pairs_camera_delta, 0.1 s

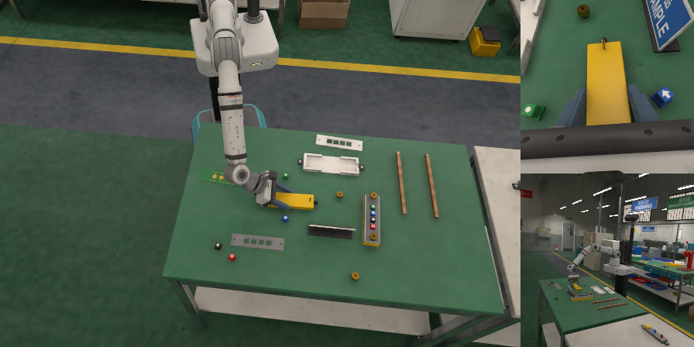R 94 90 1362, 76 40 51, -8 83 -55, 55. Base. Camera 1206, 0 -55 -83

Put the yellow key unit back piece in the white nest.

position x=+0 y=+0 z=+0 grip=-12
